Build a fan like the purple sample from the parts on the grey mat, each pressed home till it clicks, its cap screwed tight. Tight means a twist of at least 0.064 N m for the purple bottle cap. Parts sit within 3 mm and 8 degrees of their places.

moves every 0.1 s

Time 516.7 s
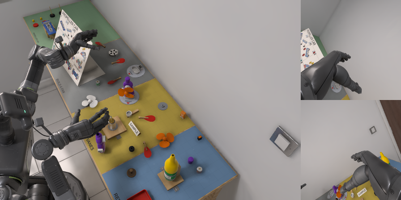C550 R443696401523524594596476483096t515488623i521606624m504606625r487607622l472604602e437737304 L434696511596517523521513403096t515512623i521394624m504394625r487393622l472396602e349732524

R499499499 L499498499
R498497499 L498496499
R497492498e496492498 L497491498e503497500
R496484498500500499500e493486495 L496484498500500499500e503492500
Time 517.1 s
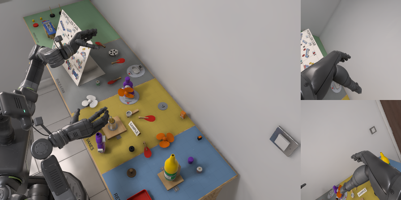C550 R443695401523524594596476483096t515488623i521606624m504606625r487607622l472604602e436736304 L433695511596517523521513403096t515512623i521394624m504394625r487393622l472396602e349731524

R496477498e489479493 L496477498e502485499
R497474498e488476494 L496473498e501481498
R498469498e488473495 L498469498e504479498
R499469498e488473496 L499469498e504478497
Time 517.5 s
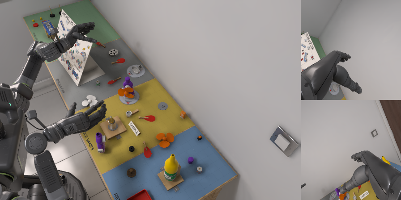C550 R442683401523524594595475483096t515488623i521606624m504606625r487607622l472604602e432727302 L432683511596516523521513403096t515512623i521394624m504394625r487393622l472396602e350724524

R499471499e488474496 L500471499e502477497
R500475499e488476495 L499474499501500499500e498477498
R499474499e489476495 L499473499e499477498
R500474498e489476495 L500473498e500477497
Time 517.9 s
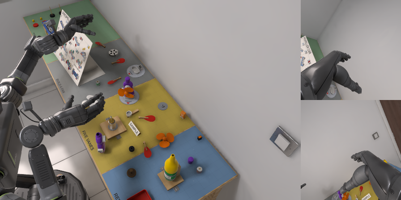C550 R442673401523524594595475483096t515488623i521606624m504606625r487607622l472604602e428717301 L432673511596515523521513403096t515512623i521394624m504394625r487393622l472396602e350716523

R500474498e490476496 L500474499e501477497
R500475498e491476496 L500475499e501478497
R500478499e492479497 L500478498e501481497
R500477499e492478498 L500477498500500501500e503481497
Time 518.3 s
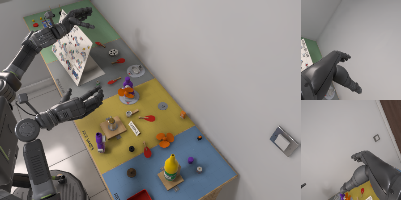C550 R442665401523524594595475483096t515488623i521606624m504606625r487607622l472604602e424708299 L432664511596515523521513403096t515512623i521394624m504394625r487393622l472396602e350708522

R500475499e492477498 L500475499e503480497
R500473498e492475498 L500473499e504479496
R500475498e493476498 L500474499e503481497
R501478498e494479498 L501477499e504484497
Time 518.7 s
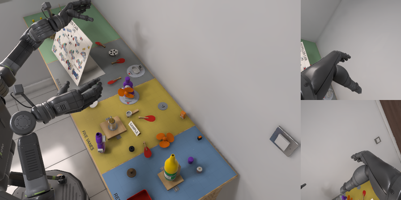C550 R442655401523524594595475483096t515488623i521606624m504606625r487607622l472604602e421699299 L433655511596516523521513403096t515512623i521394624m504394625r487393622l472396602e351700521

R501481499e495481499 L501480498e505487497
R501481499e495482499 L501480498500500500500e507489496
R500480499e495480499 L500480498e507489496
R500482499e495482498 L500482499e507492495
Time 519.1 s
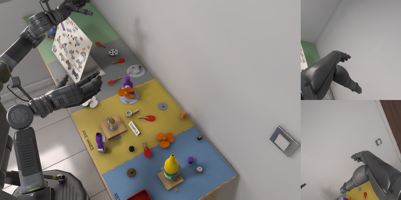C550 R443648401523524594595475483096t515488623i521606624m504606625r487607622l472604602e419691298 L433648511596517523521513403096t515512623i521394624m504394625r487393622l472396602e354696519

R500488499501500501500e496488498 L500488499e508498495
R500493498e498494499 Le511505494
R500499498
L500499499
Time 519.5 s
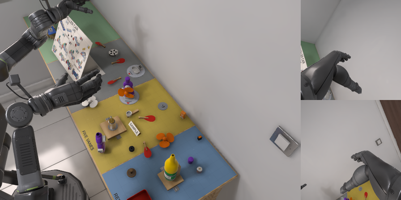C550 R443647401523524594596476483096t515488623i521606624m504606625r487607622l472604602e418689298 L434646511596517523521513403096t515512623i521394624m504394625r487393622l472396602e356697517

L499496499500500500500
hold
hold
B503499500
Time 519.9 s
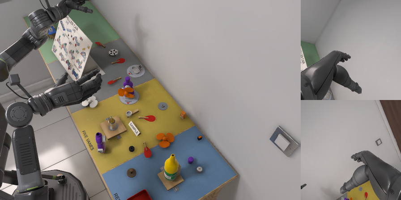C550 R443646401523523594596476483096t515488623i521606624m504606625r487607622l472604602e418689298 L434646511596517523521513403096t515512623i521394624m504394625r487393622l472396602e357696517

B511496498
B525492496
B538488493
B550484492
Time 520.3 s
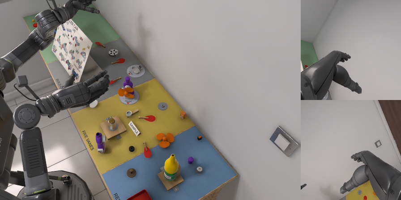C550 R453646398525523594595476481096t515488623i521606624m504606625r487607622l472604602e426689295 L445645508596517522520513403096t515512623i521394624m504394625r487393622l472396602e368696515

L510502498 B555482491
R503500499 B557482490
B553483490
B547484492
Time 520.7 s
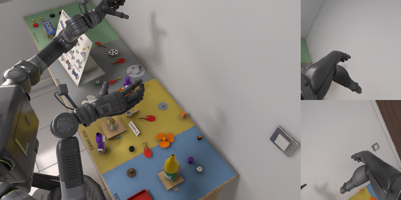C550 R480647390527524593595477479096t515488623i521606624m504606625r487607622l472604602e447689289 L475646500597517519517513402096t515512623i521394624m504394625r487393622l472396602e394696511

B537488494
B525492496
hold
hold
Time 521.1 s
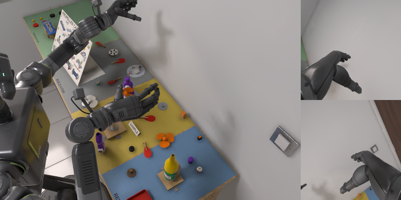C550 R489647387528523593595476478096t515488623i521606624m504606625r487607622l472604602e458688285 L486646497597517518516513402096t515512623i521394624m504394625r487393622l472396602e407696508

hold
hold
hold
hold
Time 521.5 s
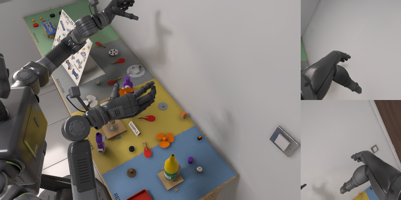C550 R487646388528523593595476478096t515488623i521606624m504606625r487607622l472604602e458688286 L483646498597517518516513402096t515512623i521394624m504394625r487393622l472396602e407696508

hold
hold
hold
hold
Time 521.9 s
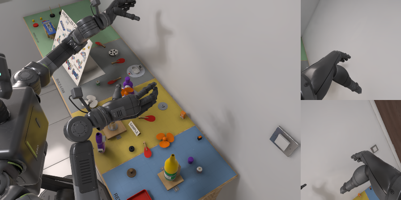C550 R488646388528523593595476478096t515488623i521606624m504606625r487607622l472604602e458689285 L484646498597517518516513402096t515512623i521394624m504394625r487393622l472396602e407696508

hold
Li501500500r500508501l500501501
L500499498i502500500m501500500r500538496l502520507
Lm502500500r502563471l505552498
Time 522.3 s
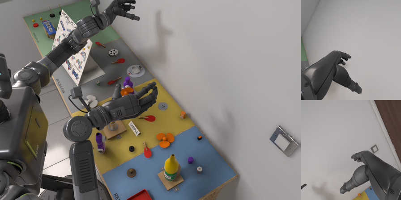C550 R488646388528523593595476478096t515488623i521606624m504606625r487607622l472604602e458689285 L484646498597517518516513402096t515512623i522395624m504394625r487408623l472401605e407696508

Li502500500r502552450l507562471
Lr502524452l505539452
Lr501504474l502512464
Ll500499484
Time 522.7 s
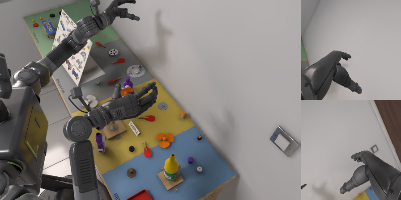C550 R488646388528523593595476478096t515488623i521606624m504606625r487607622l472604602e458689286 L484646498597517518516513402096t515512623i524395624m506394625r490460568l479462563e407696508

hold
L499504501500500501500t500499500i500501500m500501500r500500499l500499497
L498513505499499502500l500500498
L496527512498498504500i500503501
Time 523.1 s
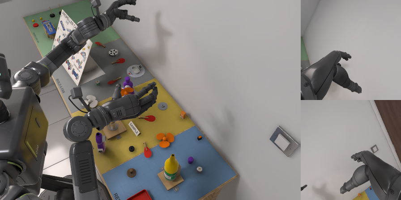C550 R488646388528523593595476478096t515488623i521606624m504606625r487607622l472604602e458689286 L484650499596519519517513402096t515511623i524396624m506395625r490460566l478461560e406697508

R499499499 L495540518497497507500t500497501m500503500
L495549522496497509500t500495501i500504501m500505500e465506510
L495552523495496511500m500505500e464503510
L495553523494495512500t500485503i499507502m500505501r500499499l501500499
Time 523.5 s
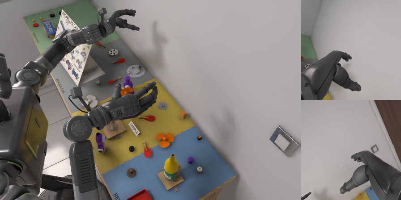C550 R488646388528524593595476478096t515488623i521606624m504606625r487607622l472604602e458689285 L482666507593529521519510402092t515507624i524400626m506399625r490460566l478461560e394700512

L495552522493495513500t500497500i500501500m500502500r500499500l501500500
L496551523493494514500t500497500i500503500m500505500
L496551523493494515500t500501499i500500499
L496552523492494515500t500499499i500502499m501504500
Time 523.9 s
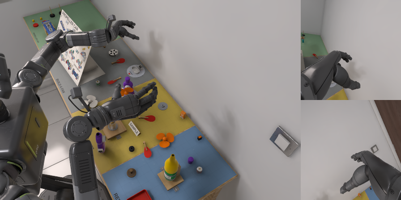C550 R488646388528523593595476478096t515488623i521606624m504606625r487607622l472604602e458689285 L481687516585547525525505403082t515501625i524404626m506404625r490459566l479461560e385700514

L496551523492494515500i500502500
L497552524492494516500t500495500m500503500
L497552524492494517500t499500500i500502500m500501500
L497552523492494517500t500501500e503505499
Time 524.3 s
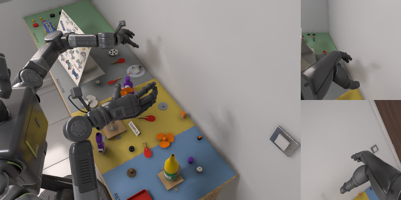C550 R488646388528523593595476478096t515488623i521606624m504606625r487607622l472604602e458689285 L479711527569568524533501405076t515498624i523407626m506407625r490459566l479461560e383702514

L497552523492493516500e507508498
L497552524492493516500e508508498
L497553524492494516500e510512497
L497551524493494515500
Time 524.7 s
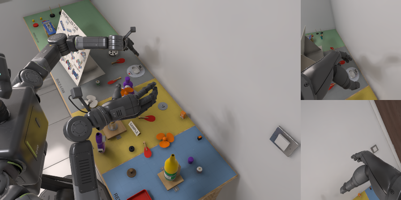C550 R488646388528523593595476478096t515488623i521606624m504606625r487607622l472604602e458689285 L477732536551583521540499409078t515500624i523407626m506407625r490459566l479461560e386705513

L497552523494494514500
L496553524494494514500
L496552524494495513500
L496553524494495512500
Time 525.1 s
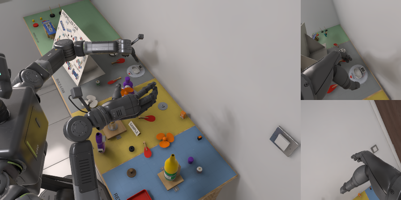C550 R488646388528524593595476478096t515488623i521606624m504606625r487607622l472604602e458689285 L476753546534593517547499412078t515500624i523407626m506407625r490459566l479461560e392711511

L496553524495496510500
L496547521496497508500
L497538518498498506500
L498523511499498503500
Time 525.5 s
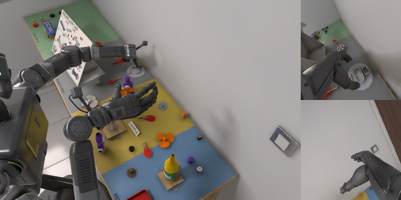C550 R488646388528524593595476478096t515488623i521606624m504606625r487607622l472604602e458689285 L474771554523596513550500414078t515500624i523407626m506407625r490459566l479461560e398718507

hold
L499501500
L499498499
hold
hold
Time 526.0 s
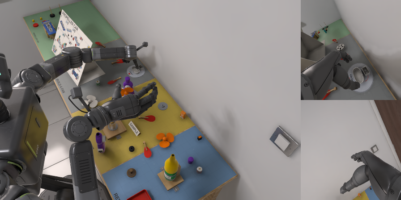C550 R488646388528523593595476478096t515488623i521606624m504606625r487607622l472604602e458689285 L474772554523596513551500414078t515500624i523407626m506407625r490459566l479461560e400719506

hold
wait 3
L499497498
L499496498
hold
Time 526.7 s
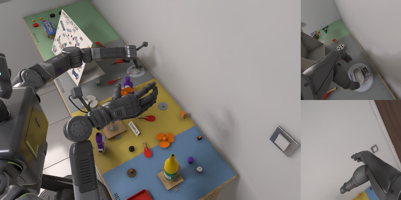C550 R488646388528523593595476478096t515488623i521606624m504606625r487607622l472604602e458689285 L474772554523596513551500414078t515500624i523407626m506407625r490459566l479461560e399719506

hold
hold
L500504498
L501511498500500501500
L502520497500499501500
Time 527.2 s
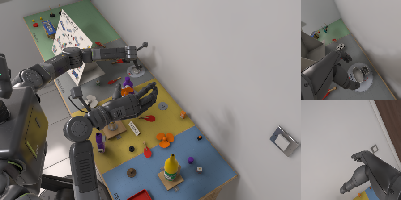C550 R488646388528523593595476478096t515488623i521606624m504606625r487607622l472604602e458689285 L474774554523597513551500414078t515500624i523407626m506407625r490459566l479461560e400720506

L502523498
L502523498e509507494
L502519500
L502513500
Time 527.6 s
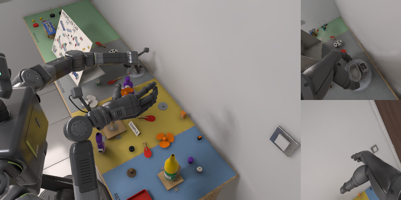C550 R488646388528524593595476478096t515488623i521606624m504606625r487607622l472604602e458688285 L475782554522597513552500415078t515500624i523407626m506407625r490459566l479461560e403723503

L500509500
L499504499
hold
hold
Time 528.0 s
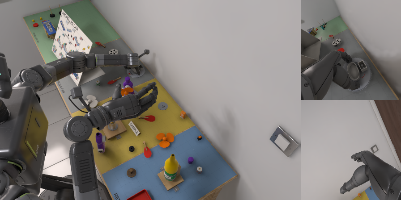C550 R488646388528523593595476478096t515488623i521606624m504606625r487607622l472604602e458689285 L476785554522597513552500415078t515500624i523407626m507407625r490459566l479461560e404724502

Lt500497500i500502500m500503500
Lt500494500i500504500m500505500
hold
Lt500495500i500504500m500505500
Lt500495500i500504500m500505500
